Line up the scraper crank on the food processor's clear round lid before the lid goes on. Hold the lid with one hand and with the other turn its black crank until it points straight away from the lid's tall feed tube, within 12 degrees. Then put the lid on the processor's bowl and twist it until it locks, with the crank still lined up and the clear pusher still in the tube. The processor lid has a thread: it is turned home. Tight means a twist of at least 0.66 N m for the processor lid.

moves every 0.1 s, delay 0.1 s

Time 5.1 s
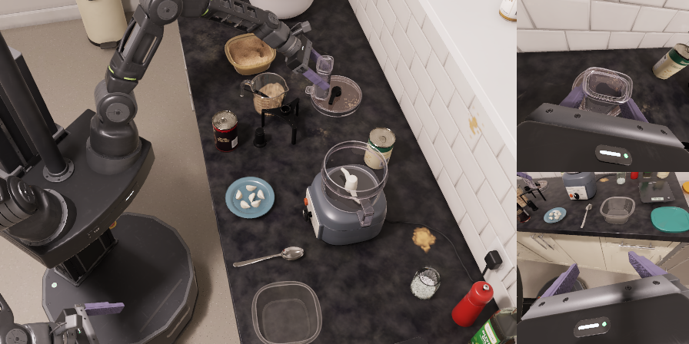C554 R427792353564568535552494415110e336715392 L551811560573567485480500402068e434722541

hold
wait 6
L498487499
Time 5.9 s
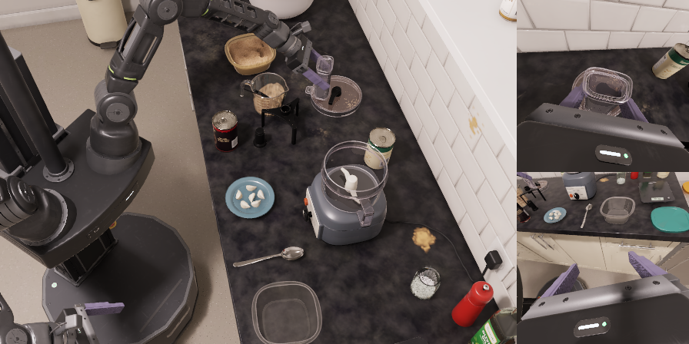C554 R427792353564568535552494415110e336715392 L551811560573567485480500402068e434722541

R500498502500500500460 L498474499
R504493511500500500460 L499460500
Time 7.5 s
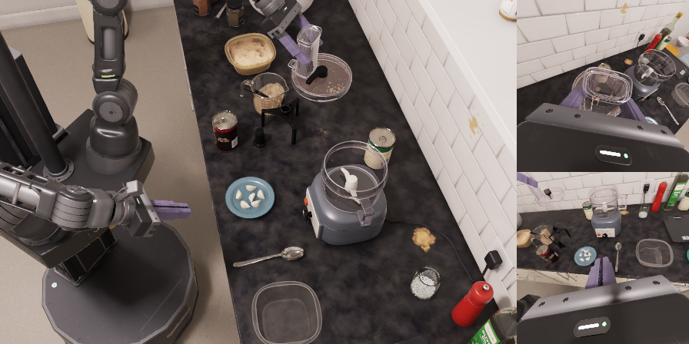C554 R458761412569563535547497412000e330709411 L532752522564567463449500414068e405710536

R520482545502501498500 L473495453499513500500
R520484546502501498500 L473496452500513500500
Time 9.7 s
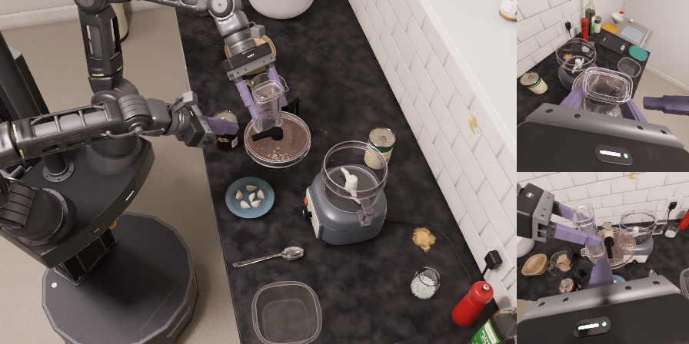C554 R483751460573559536544500410000e354710406 L504749471539567437415500447068e396709537

R513512509
R517514511
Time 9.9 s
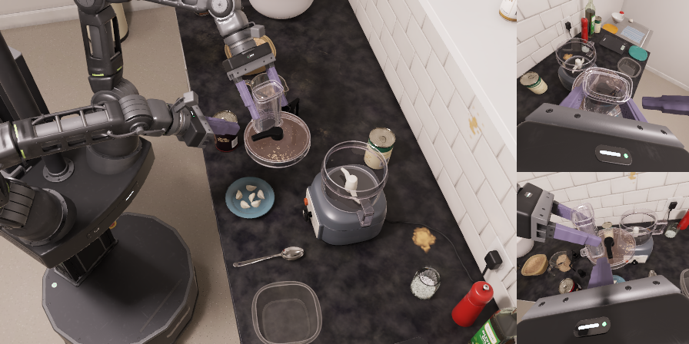C554 R484752461572559536544500410000e356710406 L504749471539567437415500447068e396709537

R517514510e516500514
R514511501501499499500e512501509
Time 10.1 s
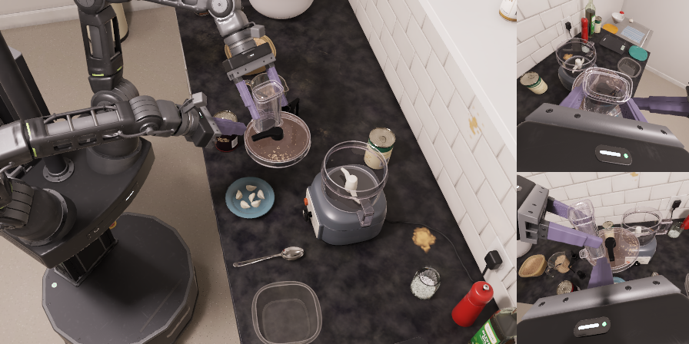C554 R488755463572559536544500410000e360710408 L504749471539567437415500447068e396709537

R510505493501497498500
R508502488502494496500
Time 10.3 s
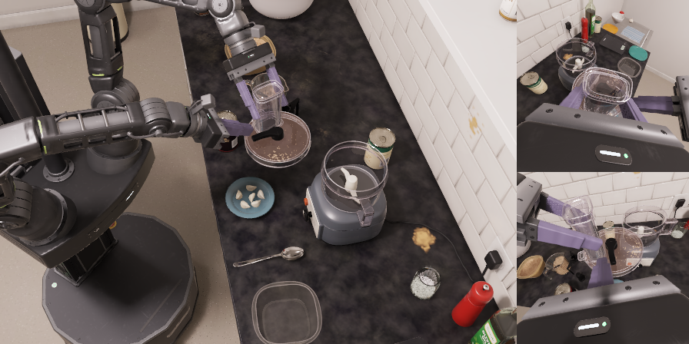C554 R492758464572559537545500411000e363710411 L504749471539567437415500447068e396709537

R508501485503492495500
R509500485503491495500
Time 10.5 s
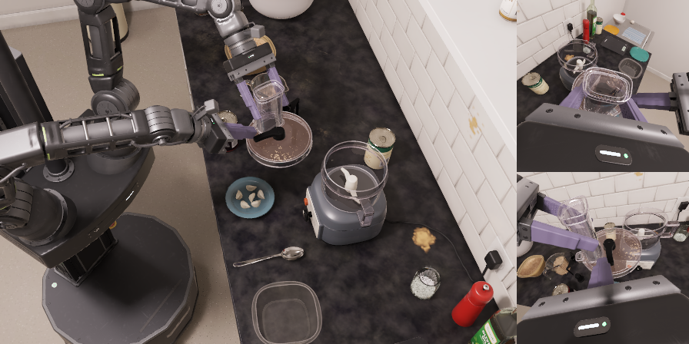C554 R494758462572556541549500413000e365712408 L505749471541567438416501446068e396709537

R510499486503490495500
R511499488504490495500
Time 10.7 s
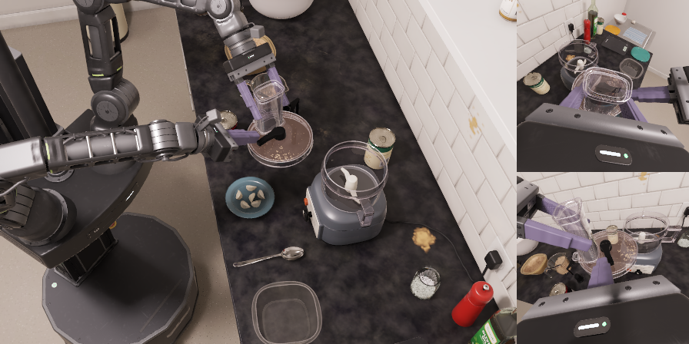C554 R495759459571553547555500417000e367714403 L505749471541567438416501445068e395709537

R512499490504490495500
R512499493504490494500
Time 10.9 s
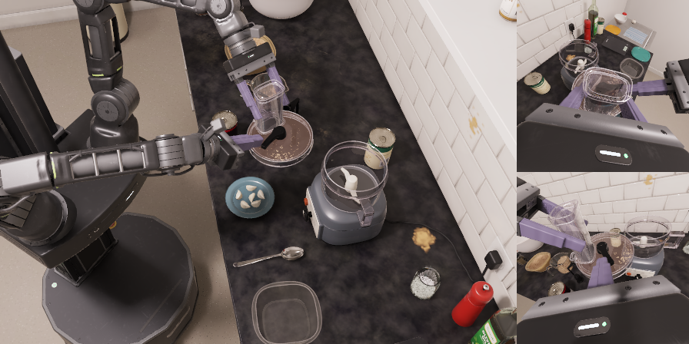C554 R498759457568549554561501421000e370718397 L505749471542567439416501445068e395709537

R513499495504489494500
R514498497504489495500
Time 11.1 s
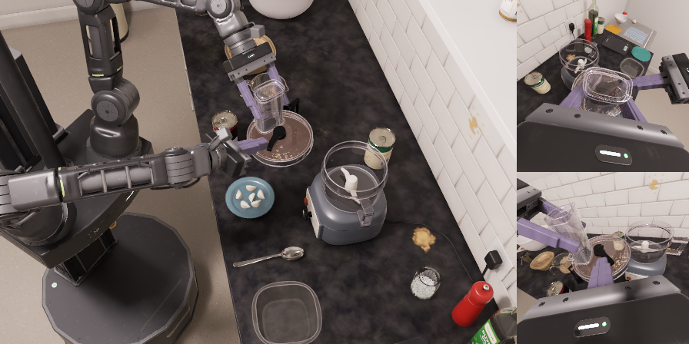C554 R501759455566545560567500426000e374722392 L505749472541567439416501445068e395709537

R514498499505490496500
R514498502505490496500
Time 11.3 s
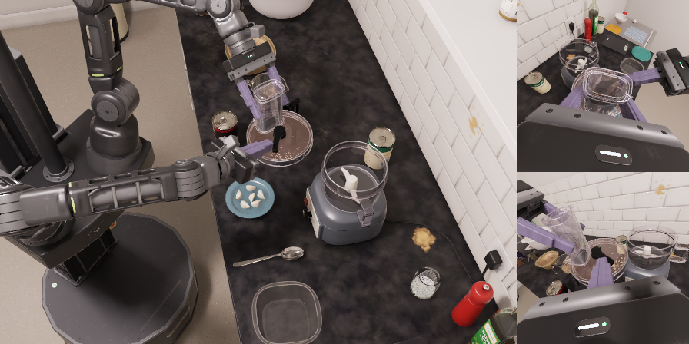C554 R504759454562541567573500432000e379728389 L505749472541568439416501445068e395709537

R514498503505490496500
R514498505505492497500
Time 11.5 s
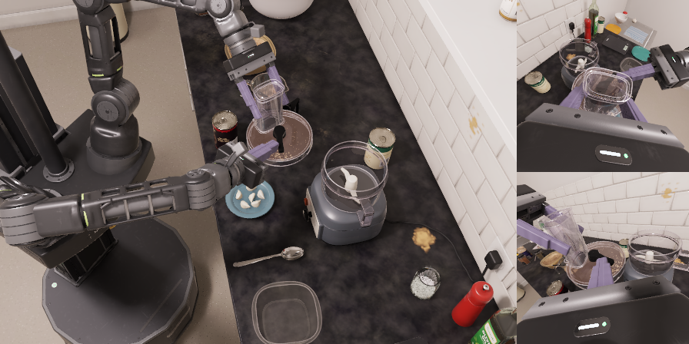C554 R507758453558537573578500438000e384734387 L505749472541568439416501445068e395709537

R512499506503494498500
R507499505
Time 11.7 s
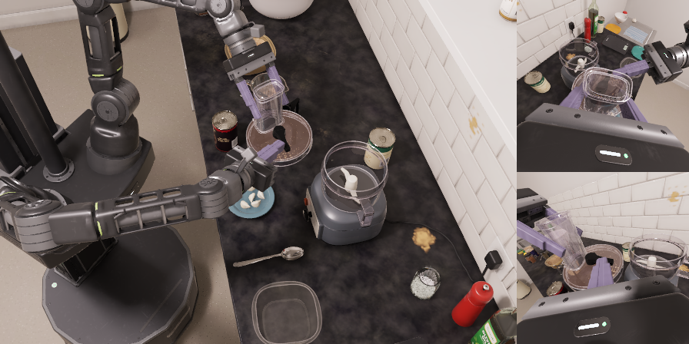C554 R510758454554533578582501443000e390739387 L505749472541568439416501445068e395709537

R501498503501499499500
hold
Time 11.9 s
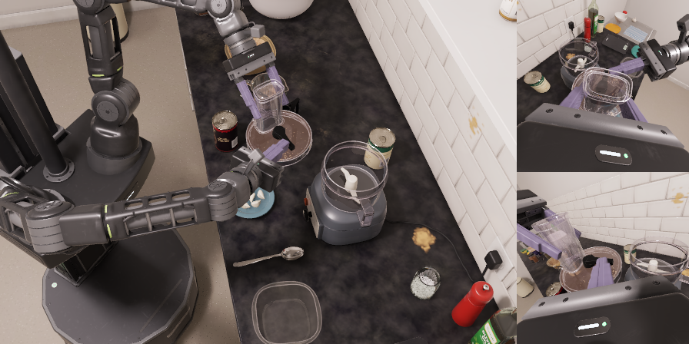C554 R513759454552532579584500445000e393741388 L505749472541568439416501445068e395709537

hold
R491497496
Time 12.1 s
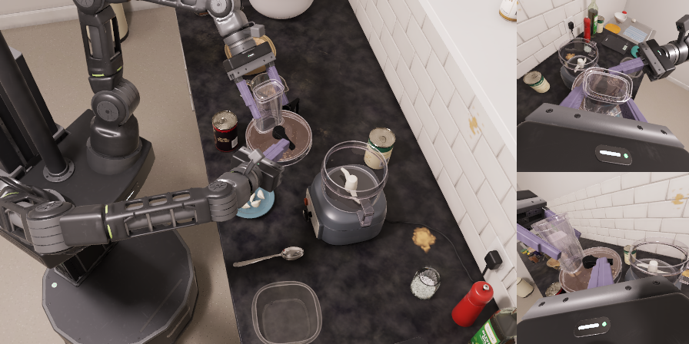C554 R512758454552531579584500445000e393741388 L504749472541568439416501445068e395709537

R483495488
R479489479
